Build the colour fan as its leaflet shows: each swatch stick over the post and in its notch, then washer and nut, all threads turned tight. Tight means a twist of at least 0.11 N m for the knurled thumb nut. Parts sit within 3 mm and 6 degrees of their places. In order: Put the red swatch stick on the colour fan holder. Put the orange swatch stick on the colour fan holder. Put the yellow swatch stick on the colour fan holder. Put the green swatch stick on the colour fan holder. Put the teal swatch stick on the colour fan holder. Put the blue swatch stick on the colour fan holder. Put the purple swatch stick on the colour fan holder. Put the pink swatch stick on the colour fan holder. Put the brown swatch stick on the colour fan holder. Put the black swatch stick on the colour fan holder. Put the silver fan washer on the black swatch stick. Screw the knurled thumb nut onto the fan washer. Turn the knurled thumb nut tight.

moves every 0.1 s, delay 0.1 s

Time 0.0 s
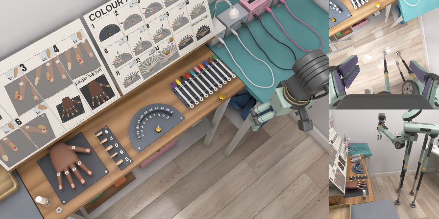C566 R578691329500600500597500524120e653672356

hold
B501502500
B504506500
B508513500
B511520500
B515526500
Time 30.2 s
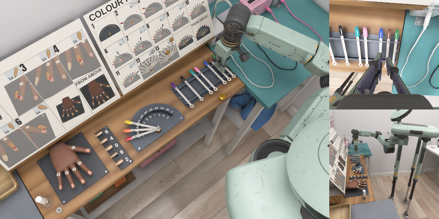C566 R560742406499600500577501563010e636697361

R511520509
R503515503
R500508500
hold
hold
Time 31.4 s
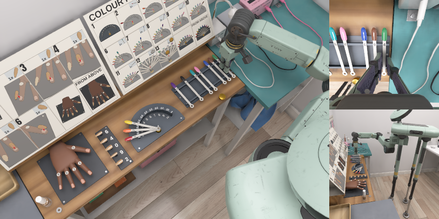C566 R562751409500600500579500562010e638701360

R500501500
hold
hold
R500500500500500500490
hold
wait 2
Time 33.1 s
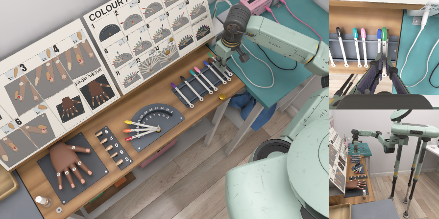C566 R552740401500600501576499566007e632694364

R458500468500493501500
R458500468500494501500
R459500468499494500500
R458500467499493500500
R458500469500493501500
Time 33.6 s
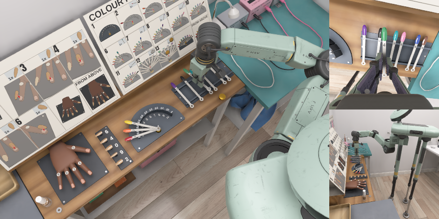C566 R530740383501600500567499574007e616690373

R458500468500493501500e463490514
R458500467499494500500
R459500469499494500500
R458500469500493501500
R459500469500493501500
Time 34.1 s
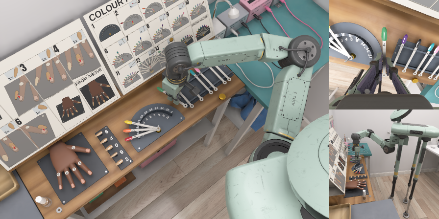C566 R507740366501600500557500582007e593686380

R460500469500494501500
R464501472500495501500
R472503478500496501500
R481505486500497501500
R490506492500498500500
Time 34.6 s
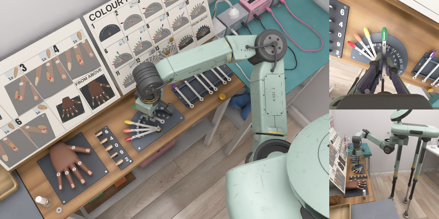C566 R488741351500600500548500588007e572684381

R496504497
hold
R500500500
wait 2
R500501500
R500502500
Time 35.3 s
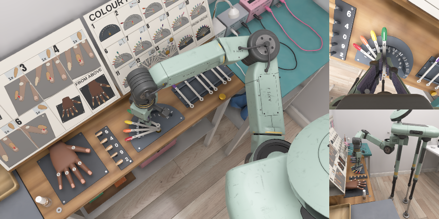C566 R487743350500600500547500588007e571685381

R500504500
R500506500
R501509500
R501512500500501501500e502501500
R500512500
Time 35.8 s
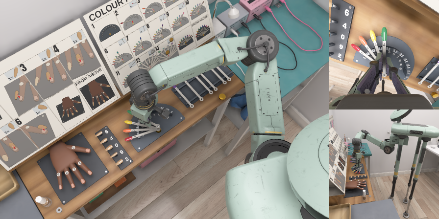C566 R487746350500600500547500588007e571686382

R500509500500500500500
hold
R500501500
hold
hold
R500500500500500500510
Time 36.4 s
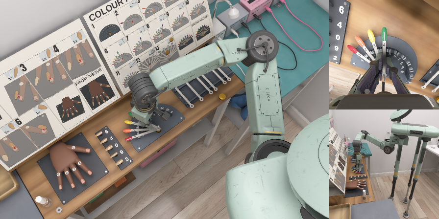C566 R487749350500600500548500588007e571686382

R500500500500500500503
hold
hold
R500496500
R500489500
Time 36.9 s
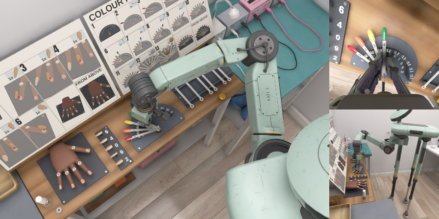C566 R487749350500600500548500588010e571686382

R506482505500501500500
R516478514500504500500
R527482522500507500500
R536491528500508500500
R539498529499508500500
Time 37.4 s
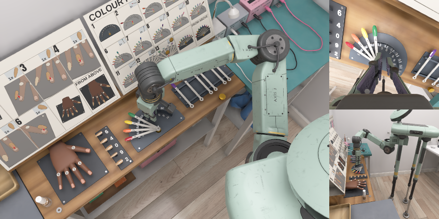C566 R495740357500600501554500584010e585684381

R540500531499509500500
R540500531500509499500
R540500530501509499500
R540500531500509499500
R540500531500509499500e537503485
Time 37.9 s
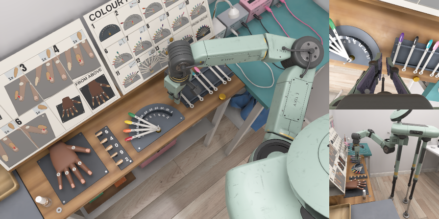C566 R517740373499600500567500574010e610688376

R540501532500509499500e535504484
R539502531500509500500e533505483
R534509527500508500500e527508486
R523517518501506499500e518510492
R513520510501503499500
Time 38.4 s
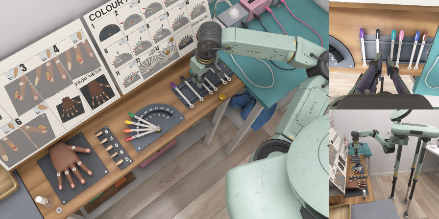C566 R537743389499600499578501562010e625692368

R504517503
R501510500
hold
R500500500
hold
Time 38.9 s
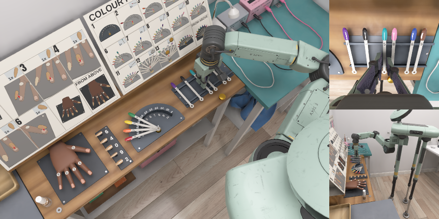C566 R539749391500600500579500561010e627694368

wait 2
R500504500
R500507500
R500508500
R500506500
R500504500
hold
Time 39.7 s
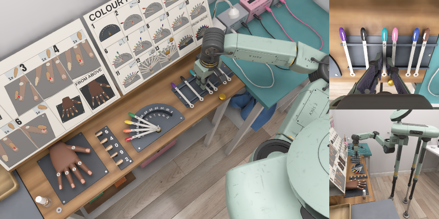C566 R539752391500600500579500561010e627696369

hold
hold
R500499500500500500490
hold
hold
hold
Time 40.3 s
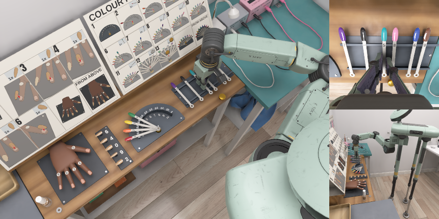C566 R539752391500600500579500561007e627696369

hold
hold
R500496500
R500488500
R495479496500499500500
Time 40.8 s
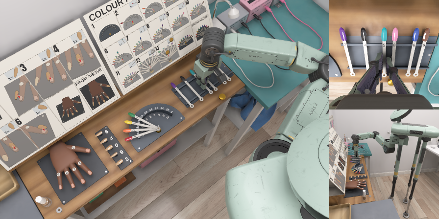C566 R539750391500600500579500561007e627695368

R485472488
R473476480500498500500
R463487473500497500500
R458497469500497500500
R457500468499497500500
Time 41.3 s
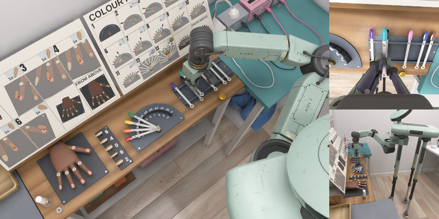C566 R524740379500600501576499564007e614688374

R457501467499496500500
R457501468500496501500e457489511
R457500468500497501500e455492510
R457499467500497501500e450507513
R461501470500497501500e453511511
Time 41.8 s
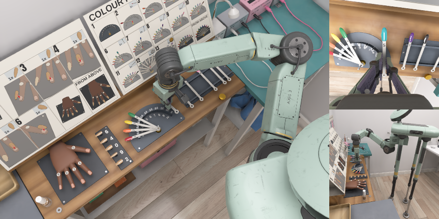C566 R501740361500600501572499569007e589685380

R465503474499497500500e457505506
R474504481500498500500e469498501
R484505488500499501500
R492505495
hold
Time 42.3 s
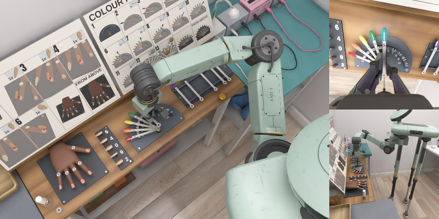C566 R488743352500600500570500571007e574686382

hold
hold
R500500499
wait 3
R500502500500499500500
R500505500
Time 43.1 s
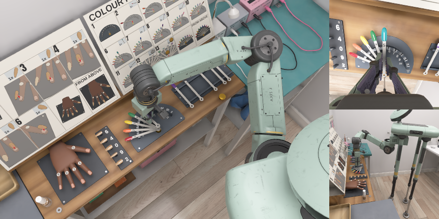C566 R488743352500600500570500572007e574686382

R500509500
R500511500
R500512500
R500510500
R500506500
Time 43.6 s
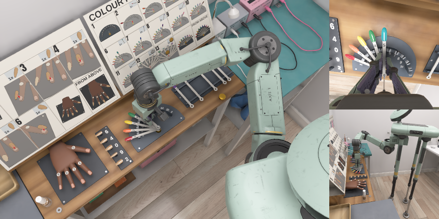C566 R488748352500600500569500572007e573689383

R500502500
hold
hold
R500500500500500500510
R500500500500500500503
hold
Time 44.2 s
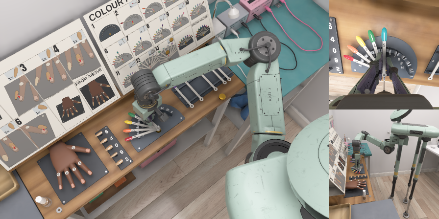C566 R488749352500600500569500572011e574689383

hold
R500496500
R500489500
R507483505
R519479515500501500500
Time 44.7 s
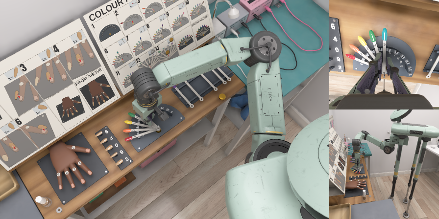C566 R489745353500600500569500572010e575687382

R531483524500502500500
R538493528500503500500
R541499531500503499500
R543500532500503499500
R543500532500503500500
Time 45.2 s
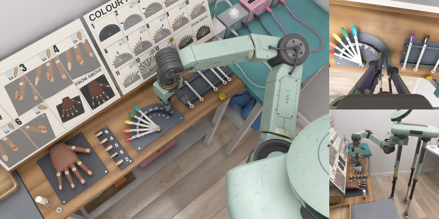C566 R509740368500600500573500568010e599689380

R542500532500502500500
R542500532500502499500
R540500531500503499500
R541500531500503499500
R543501532500503499500e532505482
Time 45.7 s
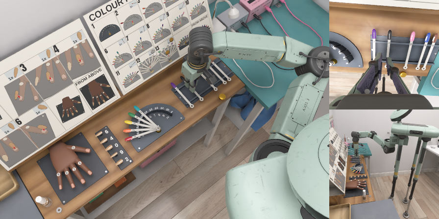C566 R532740386499600500576501565010e621695372

R541501531500503499500
R541501532501503499500
R534507527501502500500
R526517520
R514521511500501499500
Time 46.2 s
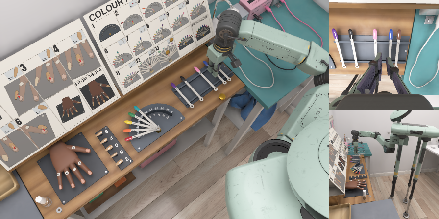C566 R552744401499600500579501562010e633700365

R505517504
R500510500
hold
hold
R500500500
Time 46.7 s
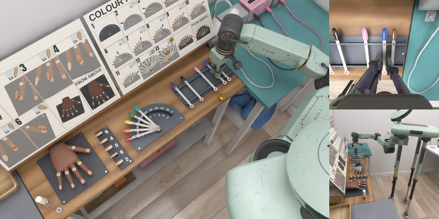C566 R553749402500600500579500561010e634703365

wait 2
R500504500
R501507500
R501507500
R500506500
hold
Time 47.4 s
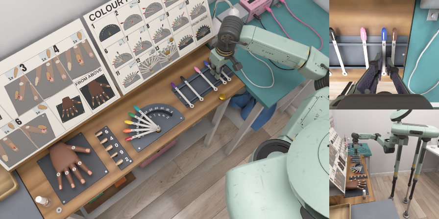C566 R553751402500600500579500561010e634704364

R500501500
hold
hold
R500500500500500500490
hold
hold
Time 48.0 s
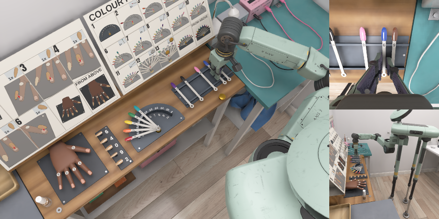C566 R553752402500600500579500561008e634704364

hold
hold
hold
R500496500
R500488500
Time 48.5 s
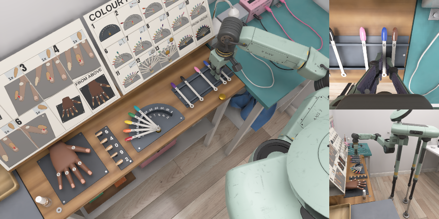C566 R553751402500600500579500561007e634704364

R494479495
R483472487
R471476478500502500500
R461487471500503500500
R457497468500503500500
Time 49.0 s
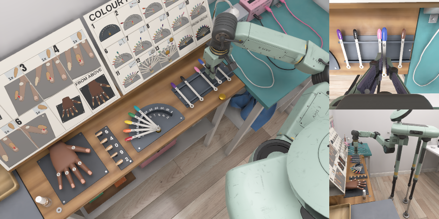C566 R542740393501600501581499559007e627696368

R456500467499502501500
R456500467499502501500
R455500466500503501500
R456500467500503500500
R456501467499503501500
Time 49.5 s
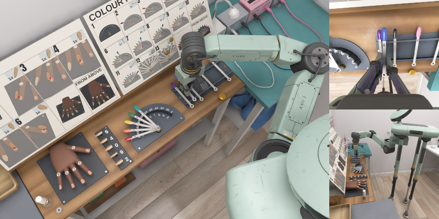C566 R518740375501600501583499555007e607690377

R456501467499503501500e455487510
R457500468500503501500
R459500469
R463502472500502501500
R474503480
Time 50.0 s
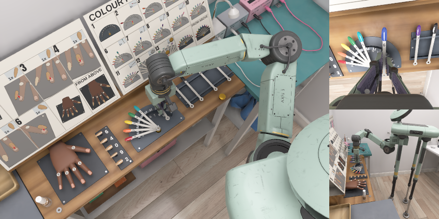C566 R495741357500600500586500551007e582684381

R484505488499501500500
R492505495
hold
hold
hold
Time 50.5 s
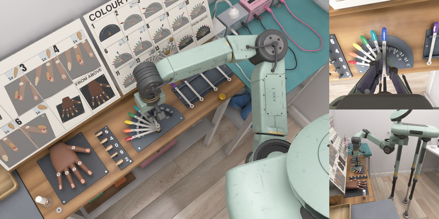C566 R491743354500600500587500550007e577684381

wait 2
R501502501
R501504502501501500500
R501507501
R500509500
R500511500
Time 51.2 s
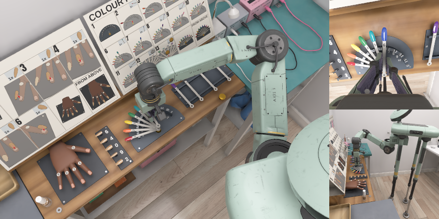C566 R491745354500600501587499549007e577685381

R500511500
hold
hold
R500500500
hold
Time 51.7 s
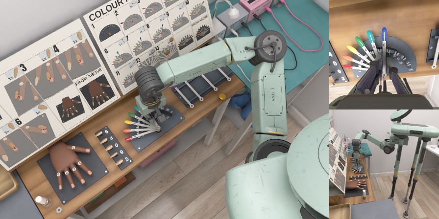C566 R491748354500600500587500549007e577686382

R500500500499500500510
R500500500500500500503
hold
hold
R500498500
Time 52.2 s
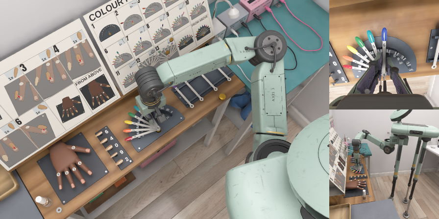C566 R491748354500600500587500549010e577686382

R500492500
R502485502
R514482511500498500500
R528483520499496500500
R538489527499495500500
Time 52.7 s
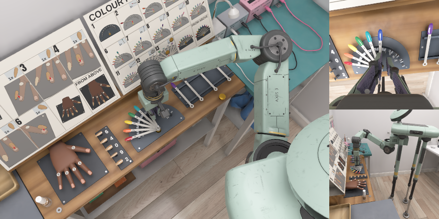C566 R497741359500600500586500552010e585685381

R541497531500494500500
R542501532500494500500
R540504530500494500500e542510490
R531512522500495499500e532510492
R521520515500497499500
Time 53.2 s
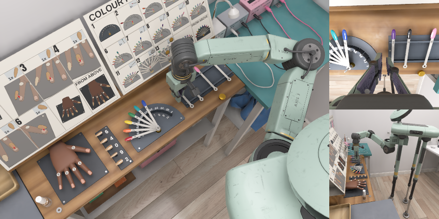C566 R518742374499600500580501561010e608691377

R509520508
R503514502
R500507500
hold
hold
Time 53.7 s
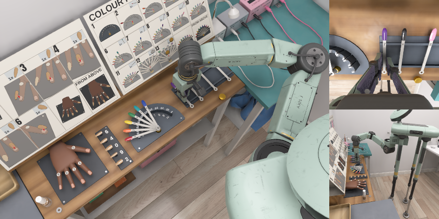C566 R521749376500600500579500561010e611695377

hold
hold
R501504500
R501507500
R500507500
R500506500
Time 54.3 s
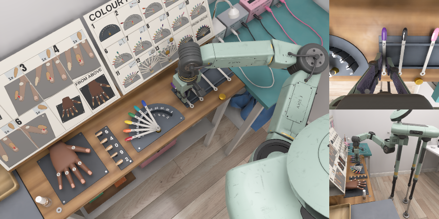C566 R521751376500600500579500561010e611696377

hold
hold
hold
R500500500500500500490
hold
hold
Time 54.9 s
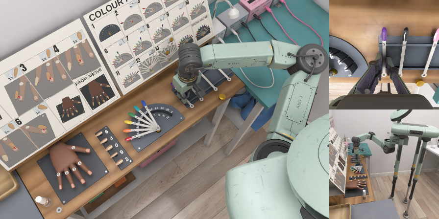C566 R521752376500600500579500561008e611696377

hold
hold
hold
R500496500
R500490500
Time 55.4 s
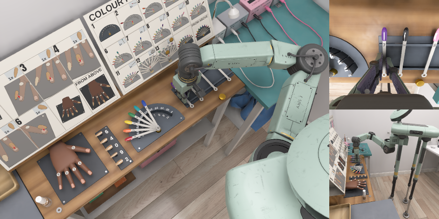C566 R521751376500600500579500561007e611696377

R496481496500502500500
R488473491500505500500
R479475484500509500500
R470486477500514500500
R464496473500516500500
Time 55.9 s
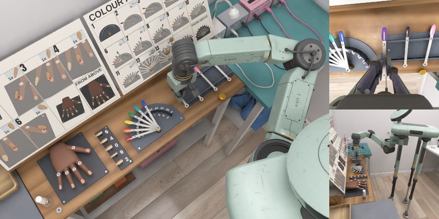C566 R512741370500600500587500550007e602688378

R463500471500516500500
R466501473500515500500e460502509
R471502478500513501500e465507508
R479504484500509501500
R487505490500506501500
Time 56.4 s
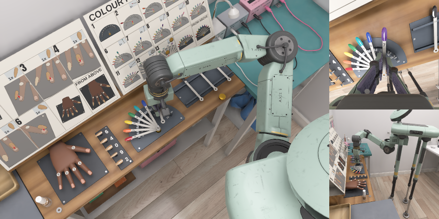C566 R495741357500600500596500526007e582685381

R495505496
hold
hold
hold
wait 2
R500502500500501500500
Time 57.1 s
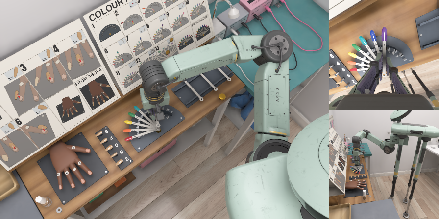C566 R494743356500600500597500524007e581686382

R500504499
R500506499
R500508500
R500510500
R500509500
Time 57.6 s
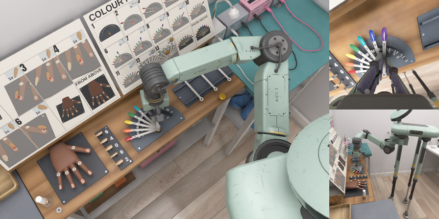C566 R494746355500600500597500523007e581687382

R500506500
hold
hold
hold
R500500500500500500510
R500500500500500500503
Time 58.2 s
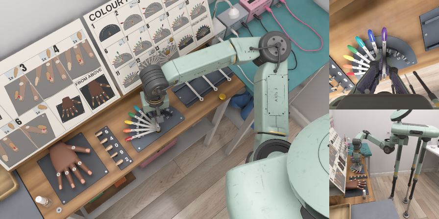C566 R494748355500600500597500523007e581688382

hold
hold
R500495500
R500487501
R509483508500498500500
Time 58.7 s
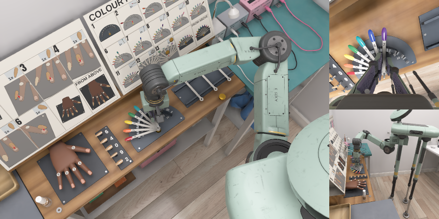C566 R494745355499600500597501524010e581687382

R524483519500494499500
R536488527500491499500
R541495531500490500500
R542500533500490500500
R542501533500490499500
